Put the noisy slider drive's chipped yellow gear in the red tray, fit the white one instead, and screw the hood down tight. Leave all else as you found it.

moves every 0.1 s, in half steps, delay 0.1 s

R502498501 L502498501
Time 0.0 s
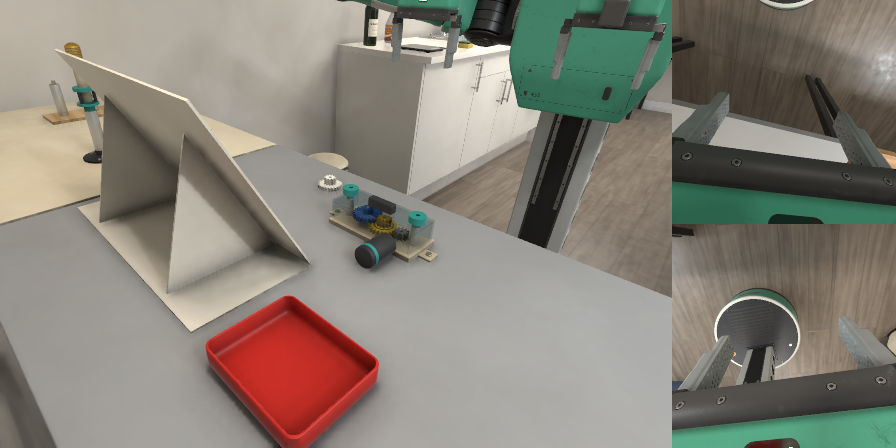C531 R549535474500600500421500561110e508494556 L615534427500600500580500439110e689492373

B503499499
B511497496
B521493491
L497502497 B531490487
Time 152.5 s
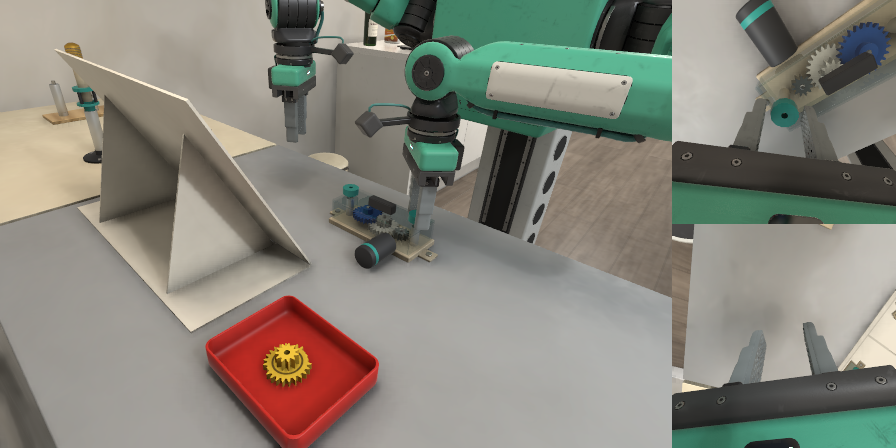C531 R487564435500600500478500403040e465474518 L537578381500600501474500597037e617523334

L502498501498390499500
L502498501500388500500e502502499
L502498501500388500500
L499498502500390500500
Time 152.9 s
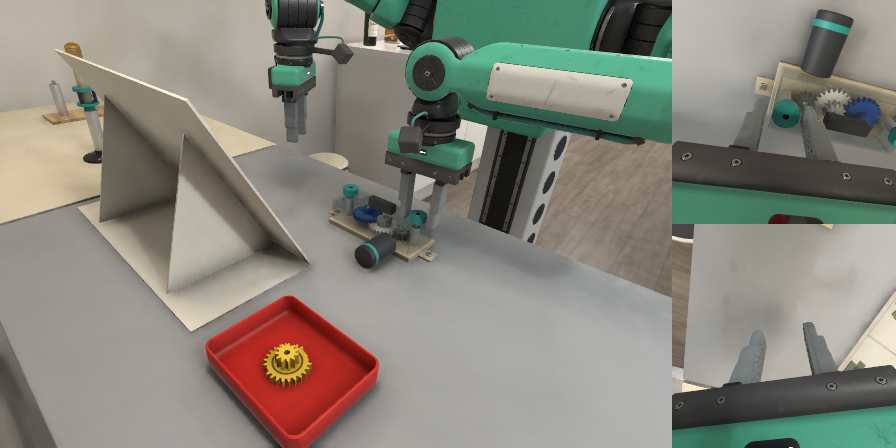C531 R487564435500600500478500403040e465475518 L538577381500600500411500546037e618523334

L501500502500388500500
L502498501498388499500
L502498501498396499500e496500501
L501498502500436500500
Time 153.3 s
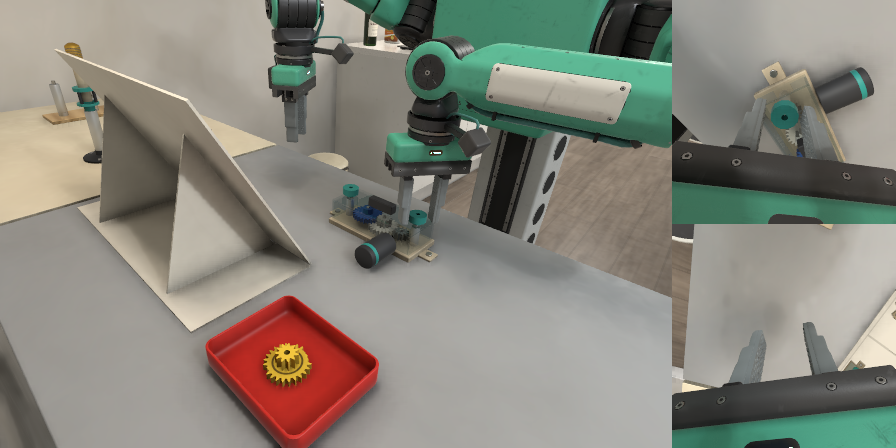C531 R487564435500600500478500403040e465475518 L537578381500600500406500466037e617525334

L502498501500478500463
L502498501
hold
hold
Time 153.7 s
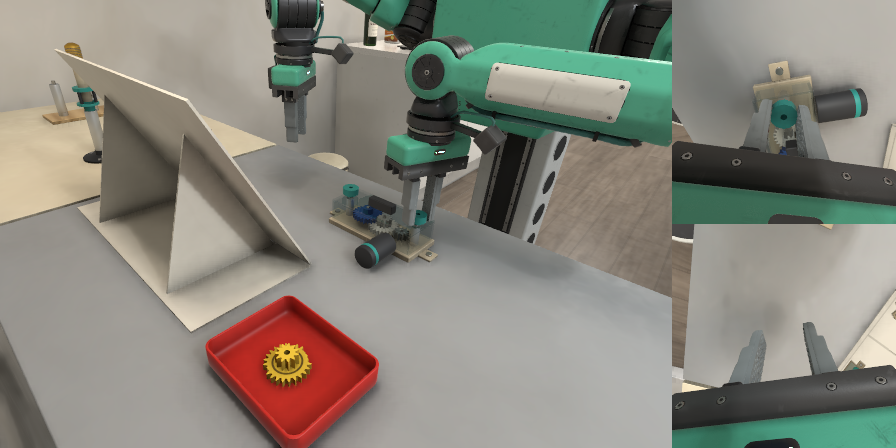C531 R487564435500600500478500403040e465475519 L537577381500600500410500456025e617524334

L502500501500508500500
L502500501500546500500
L504500501500588500500
L504500501500608500500
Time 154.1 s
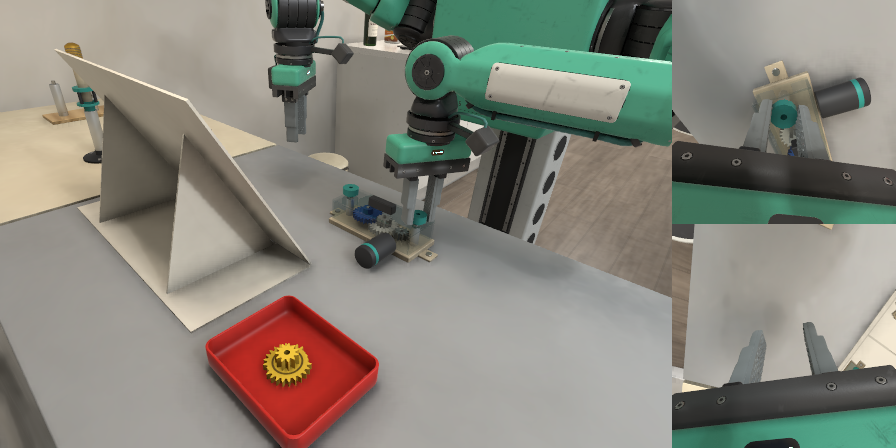C531 R487564435500600500478500403040e465475519 L537577381500600500401500489025e617524334

L504500501500614500500
L504500501500614500500
L504500501500612500500e498488499
L504500501500610500500
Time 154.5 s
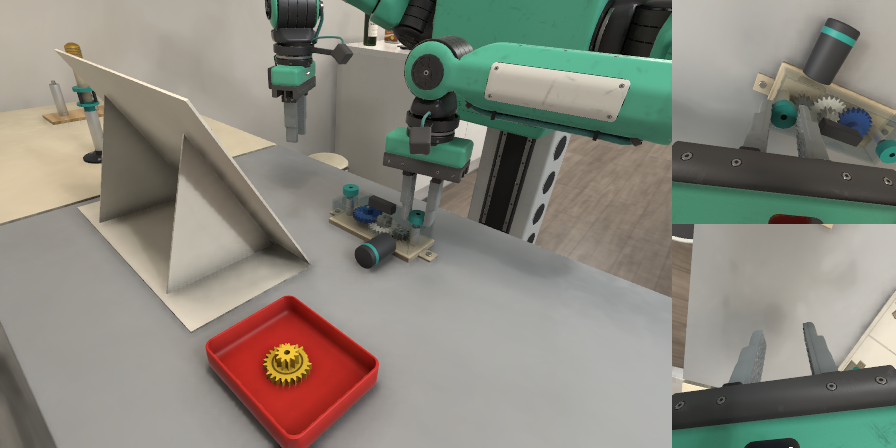C531 R487564435500600500478500403040e465475519 L537577381500600500426500567025e617523334

L506500502500612500500
L506500502500612500500
L506500500500612500500
L506500500500612500500
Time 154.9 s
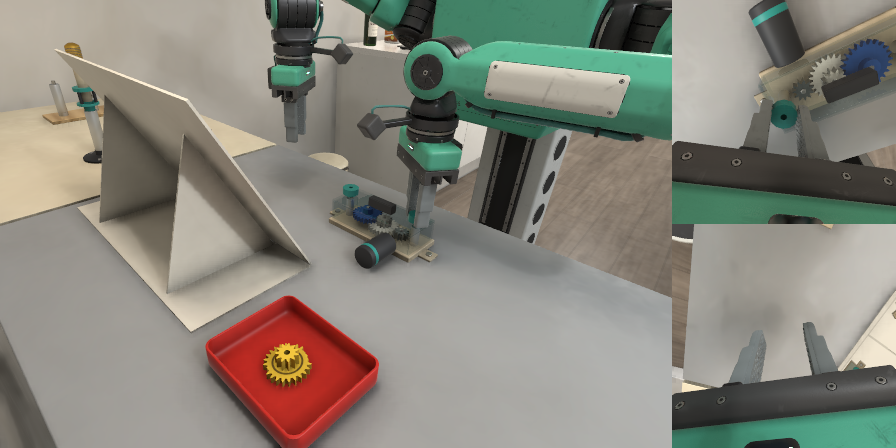C531 R487564435501600500478500403040e465475519 L537577381500600500502500600025e617522334

L506500500500612500500
L506500500500612500500e500494500
L506500500500612500500
L505500497500610500500
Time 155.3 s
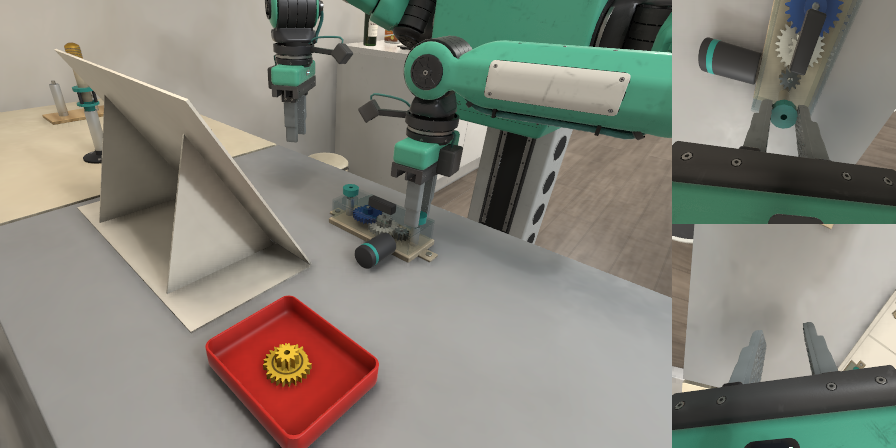C531 R487564435501600500478500403040e465475518 L537578381500600500576500565025e617521334

L505500497500612500500
L505500497500612500500e500494500
L505500497500612500500
L505500497500612500500
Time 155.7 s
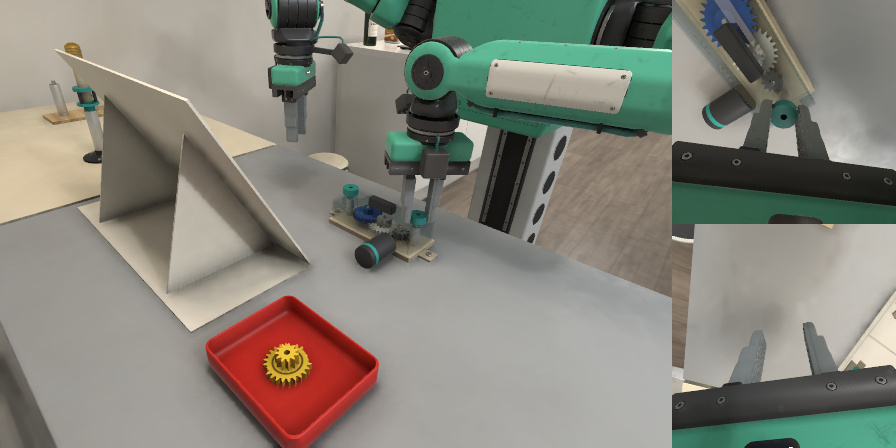C531 R487564435500600500478500403040e465474518 L537578381500600500599500486025e617520334

L505500497500612500500
L503500497500612500500
L503500497500610500500e500494500
Re499504498 L503500497500610500500
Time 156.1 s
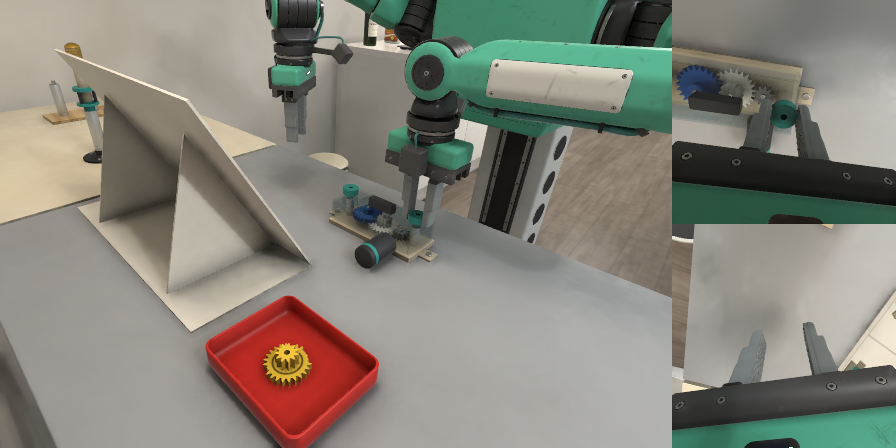C531 R487563435501600500478500403040e465474518 L537578381500600500555500417025e617519334

L502500499500610500500
L502500499500612500500e498492499
L502500499500606500500
L502500499500564500500
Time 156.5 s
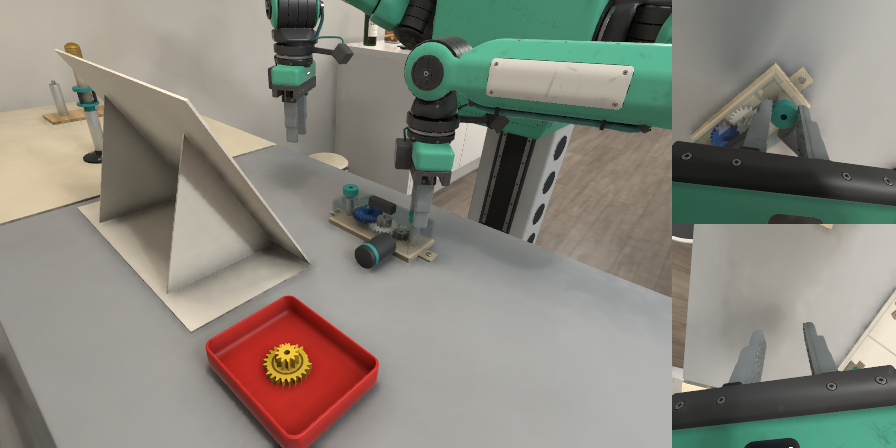C531 R487564435500600500478500403040e465476519 L537578381500600500477500403025e617518334

L502500499500522500500
hold
hold
L502500501500500500512
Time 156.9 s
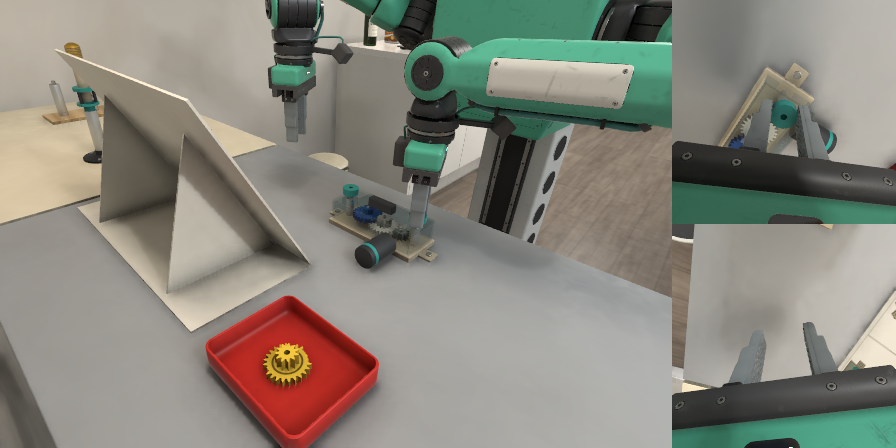C531 R487564435500600500478500403040e465475519 L537578381500600500467500406025e617518334

hold
hold
L502498501
L502498501499492502500
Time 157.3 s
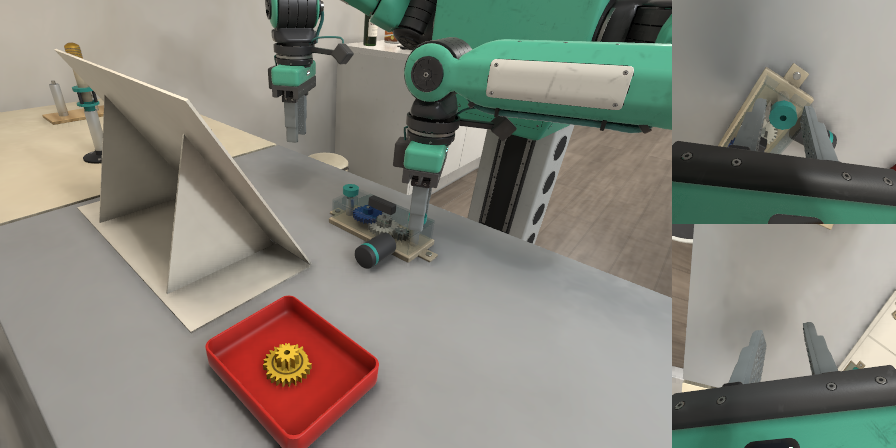C531 R487564435500600500478500403040e465475519 L538578381500600500467500406037e617518334

L502498501500452500500
L502498501500410500500
L501498502500392500500
L501498502500390500500
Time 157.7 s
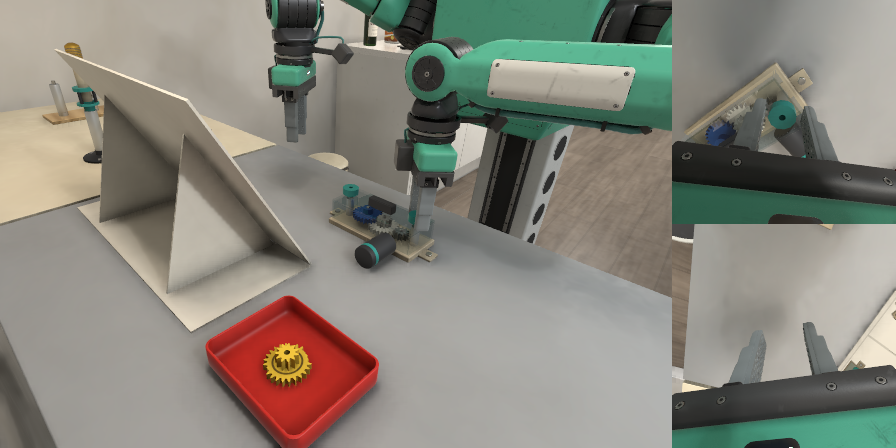C531 R487564435500600500478500403040e465475519 L538578381500600500522500402037e617519334

L502498501500388500500e498502501
L502500501500388500500
L502500501500388500500
L502498501500388500500e498504501
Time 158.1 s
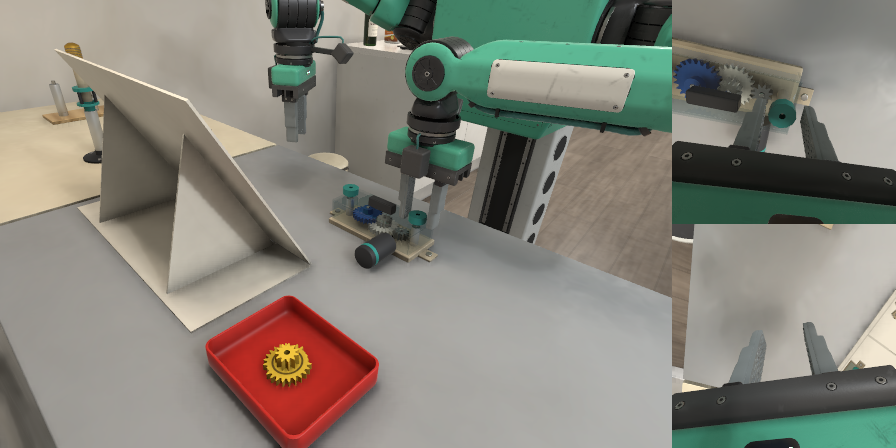C531 R487564435500600500478500403040e465475519 L538578381500600500587500452037e617520334

L500496500500388500500
L501498502500390500500
L501500502500390500500e498502501
Re501504498 L502498501500388500500
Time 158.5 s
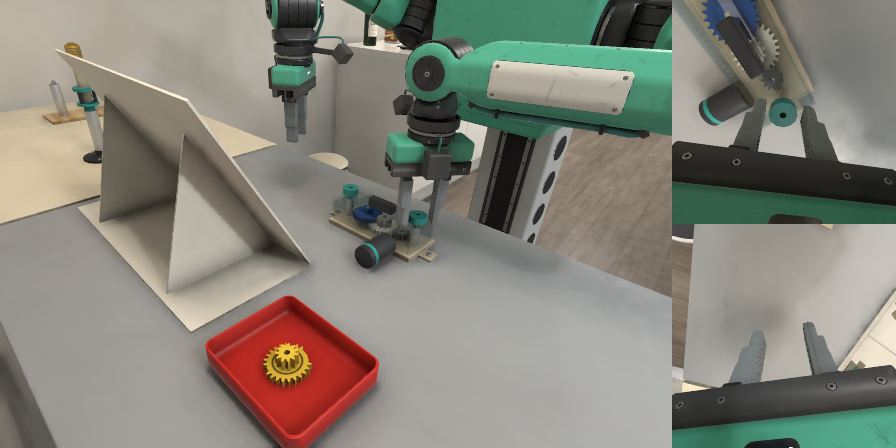C531 R487564435500600500478500403040e465475518 L537578381500600500594500533037e617520334

L502498501500388500500e500504500
L502500501500388500500
L501498502500388500500
L503500503501388498500e496500501
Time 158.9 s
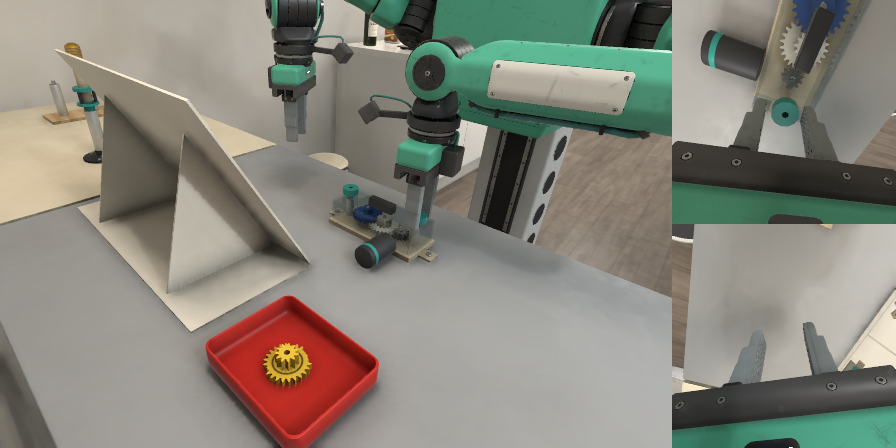C531 R487564435500600500478500403040e465475518 L538578381500600500537500593037e618521334

L502498501500390500500
L500498500498390499500
L500496500498388499500
L501498502500388500500
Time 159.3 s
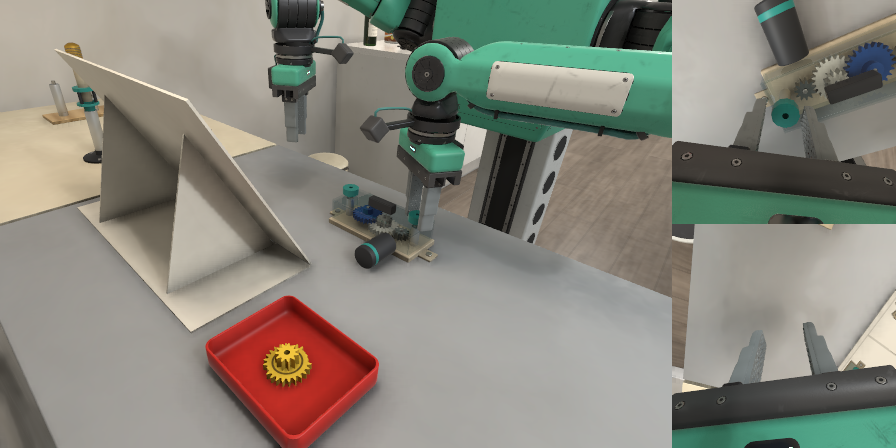C531 R487563435500600500478500403040e466476519 L537578381500600500456500590037e617521334

L502498501500388500500
L502500501500388500500
L502500501500388500500
L502498501500388500500e498498501
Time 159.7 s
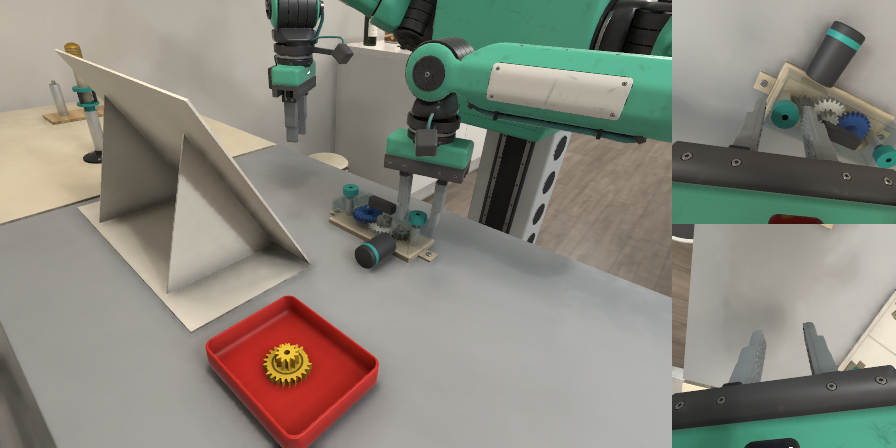C531 R487564435500600500478500403040e466476519 L537578381500600500403500525037e618523334

L502498501500390500500
L501498502500398500500
L501498502501434498500
L502498501501476498463
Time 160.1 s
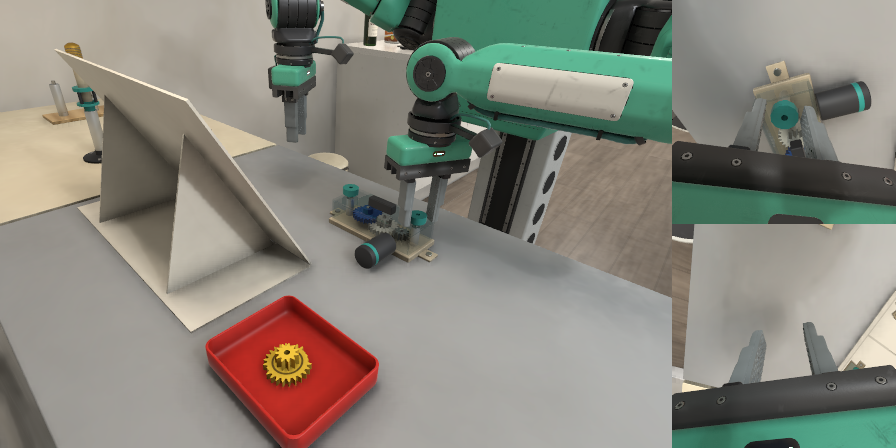C531 R487564435500600500478500403040e466475519 L537578381500600500409500458037e617523334

hold
hold
hold
L501498502500510500500
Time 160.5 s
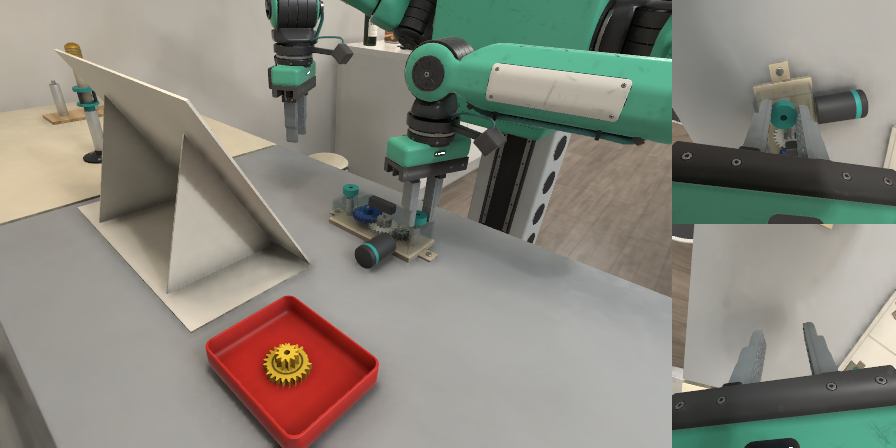C531 R487564435500600500478500403040e466475519 L537578381500600500410500456025e617523334

L501498502500548500500
L503498503499588502500
L503498503499608502500
L503498503500614500500e498490499
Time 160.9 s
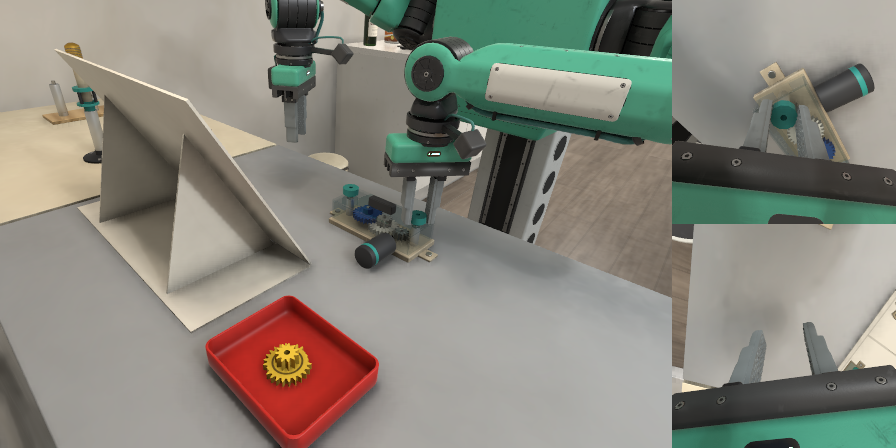C531 R487564435501600500478500403040e466475519 L537578381500600500401500510025e617523334

L503498503500612500500
L504498501500612500500
L506498502500612500500
L506498502500612500500
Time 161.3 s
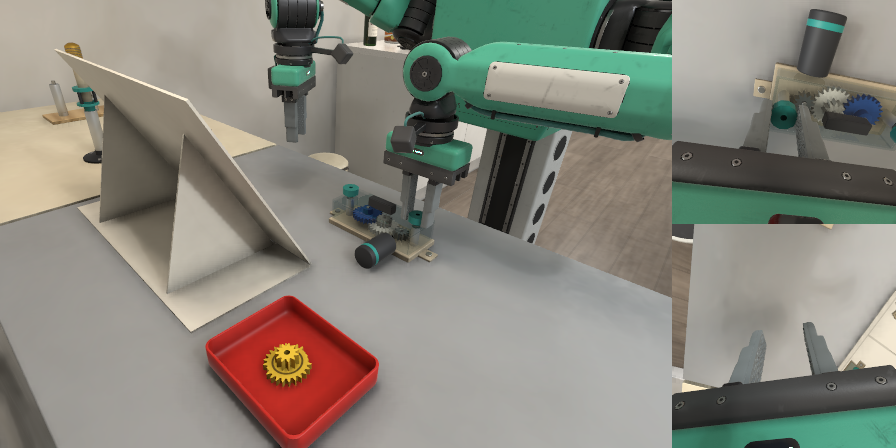C531 R487564435501600500478500403040e466475519 L537578381500600500442500581025e617522334

L506498502502612501500e502492499
L506498500502612501500
L506498500502612501500
L506498500500612500500
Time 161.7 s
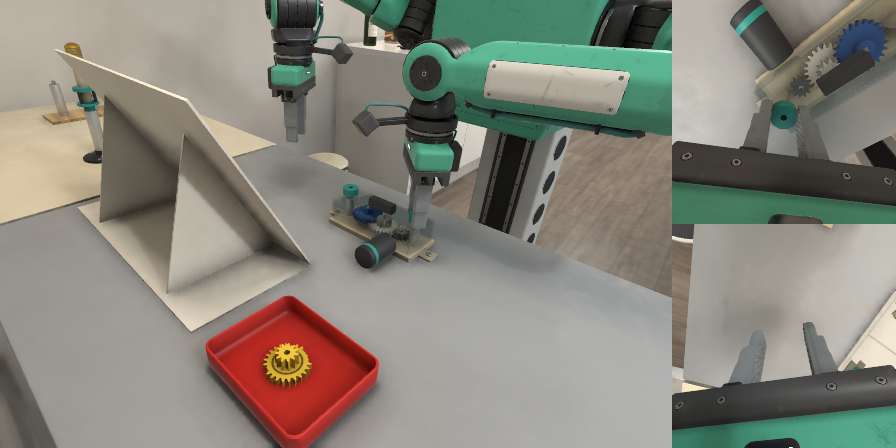C531 R487564435501600500477500403040e466475519 L537578381500600500523500597025e617520334

L506498500500612500500
L507498498500610500500
L507498498500612500500e502492499
L505498497500612500500
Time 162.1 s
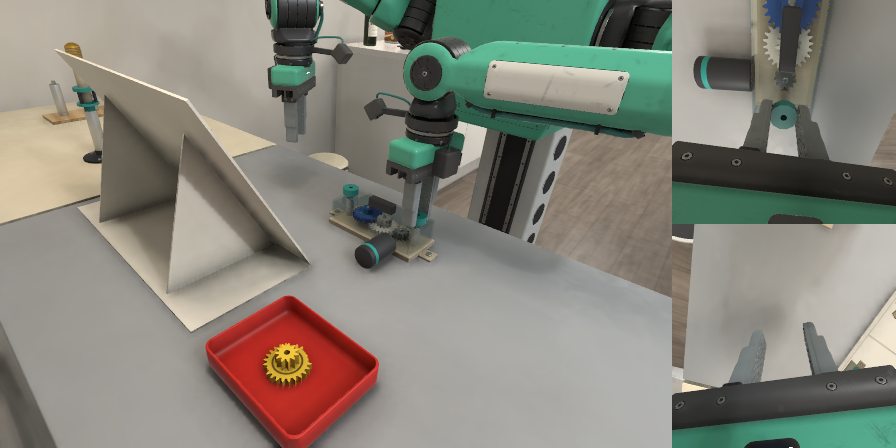C531 R487564435501600500478500403040e466476519 L537578381500600500588500548025e617520334

L505498497500612500500
L505498497500610500500
L505498497500612500500
L503498497500612500500e500492500
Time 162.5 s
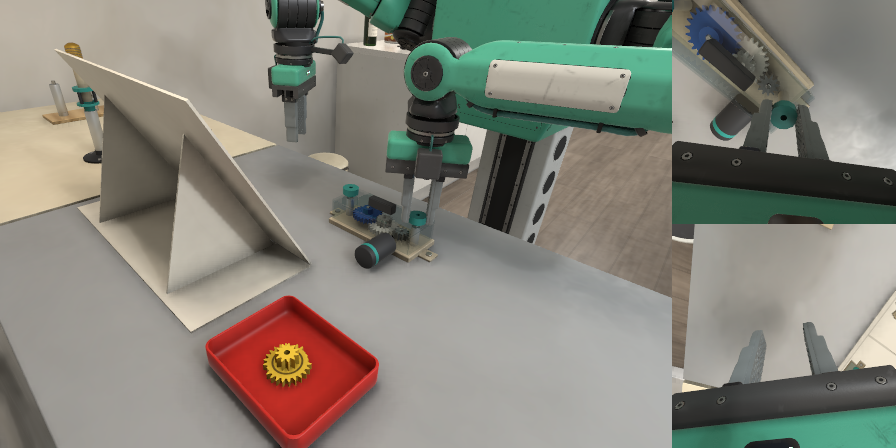C531 R487564435501600500478500403040e466476519 L537578381500600500594500466025e617520334

L503498497500612500500
L503498497500610500500
L503498497500612500500
L503498497500612500500
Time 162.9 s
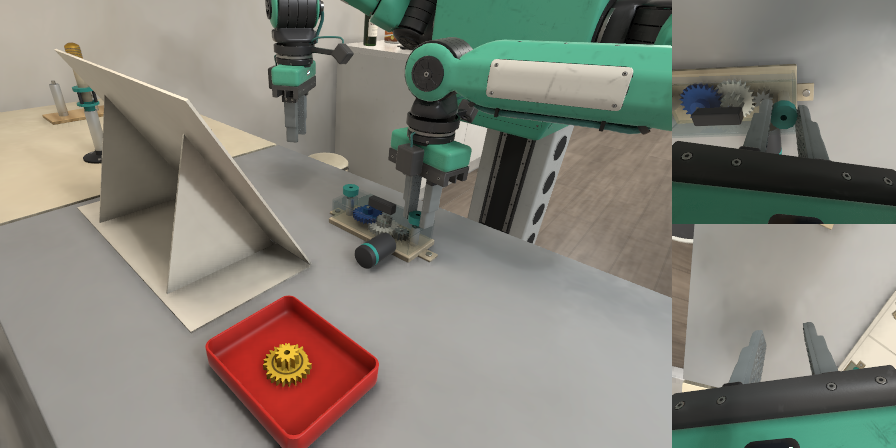C531 R487564435500600500478500403040e466475519 L538578381500600500537500407025e617519334

L502498499500612500500
L502498499500604500500e496492501
L502498499500566500500
hold
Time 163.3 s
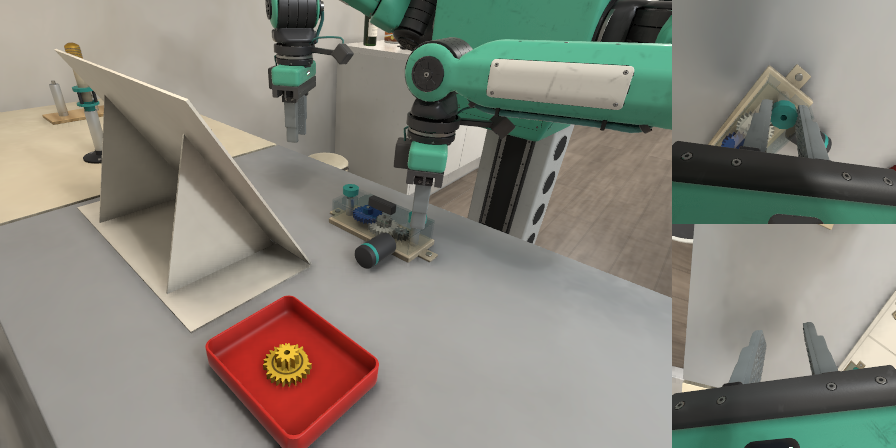C531 R487564435501600500478500403040e466476519 L538578381500600500468500405025e617518334

hold
L502498501
L502498501500500500512
hold
hold
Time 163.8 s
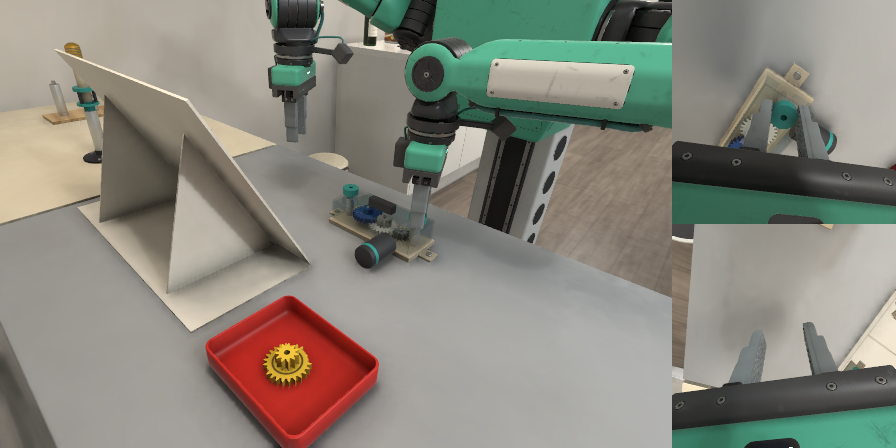C531 R487564435500600500478500403040e466476519 L538578381500600500467500406037e617518334

hold
L502498501500492500500
L502500501500452500500
L502500501500410500500
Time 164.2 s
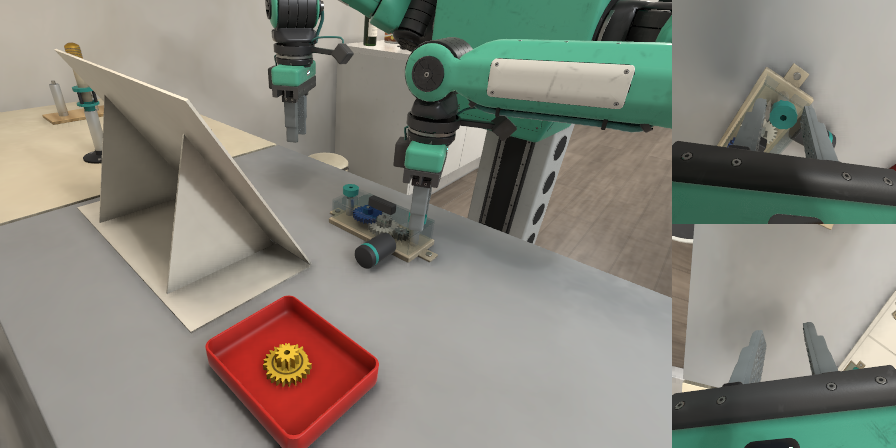C531 R487564435500600500478500403040e466476519 L538578381500600500473500404037e617518334

L502498501500390500500
L499498502500388500500
L499498502500388500500e496496501
L502498501500388500500
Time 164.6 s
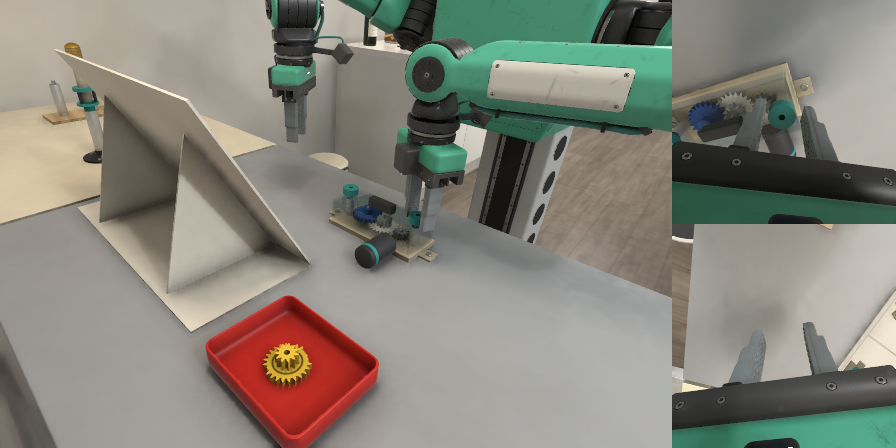C531 R487564435500600500478500403040e466476519 L537578381500600500552500415037e617518334

L502496501500388500500
L502498501500386500500
L501500502498386499500
L501500502498386499500
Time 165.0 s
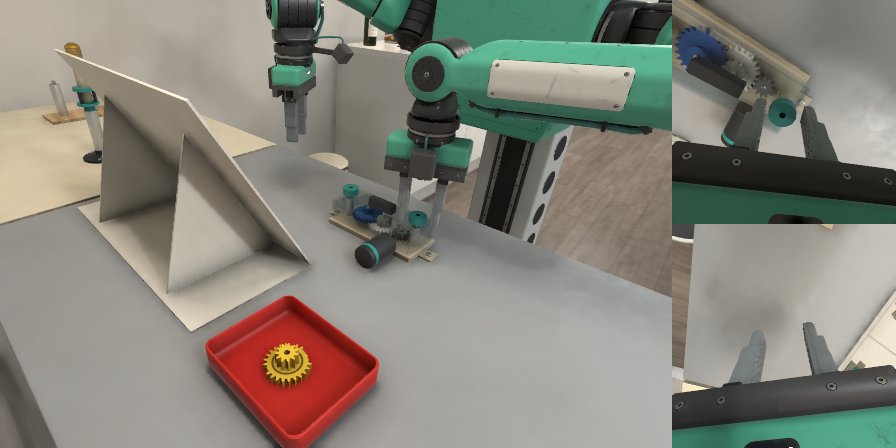C531 R487564435500600500478500403040e466476519 L537578381500600500599500484037e617519334

L502498501500388500500e500502500
L502498501500388500500
L502498501500386500500
L502500501500388500500
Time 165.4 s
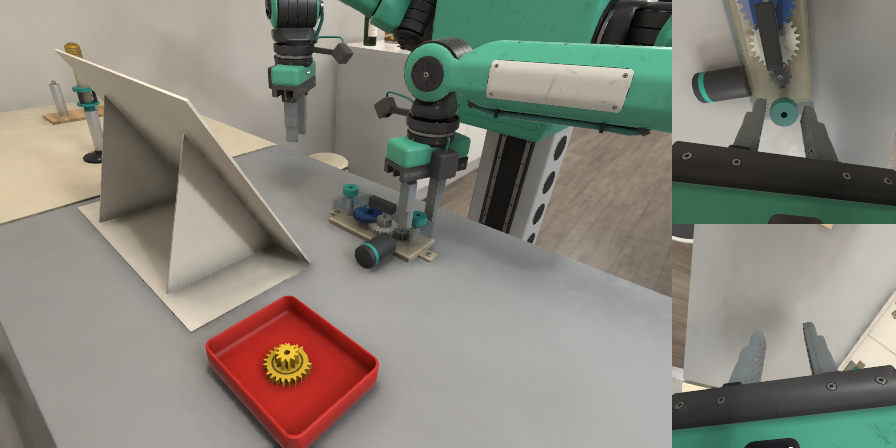C531 R487564435500600500478500403040e466476519 L537578381500600500577500564037e617520334

L502498501500388500500e502498499
L501498502500388500500
L501498502498388499500
L502500501498388499500
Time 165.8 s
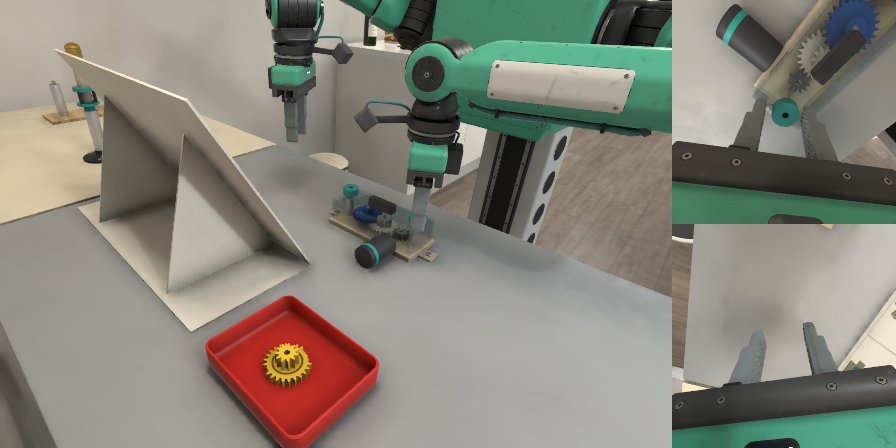C531 R487564435500600500478500403040e466476519 L537578381500600501502499600037e617520334

L502498501500386500500
L502498501500386500500e500502500
L502498501500388500500
L501498502498396499500
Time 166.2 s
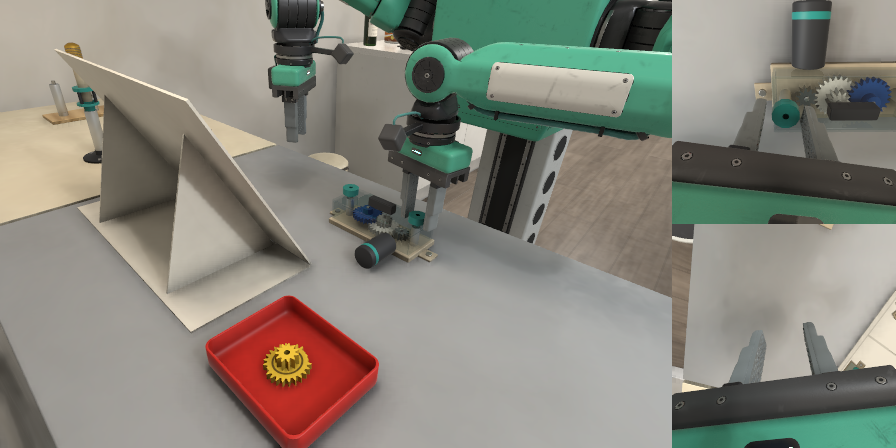C531 R487564435500600500478500403040e466475519 L538578381500600500426500567037e617521334

L501498502498434499500
L502498501500478500463
L502498501
hold
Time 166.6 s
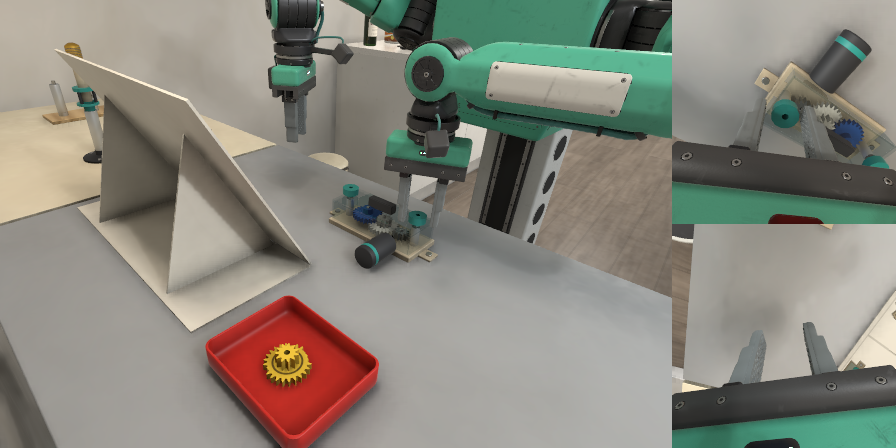C531 R487564435501600500478500403040e466476519 L537578381500600500405500533025e617521334

hold
L504498499500508500500
L504498499500548500500
L504498499500590500500e498490499
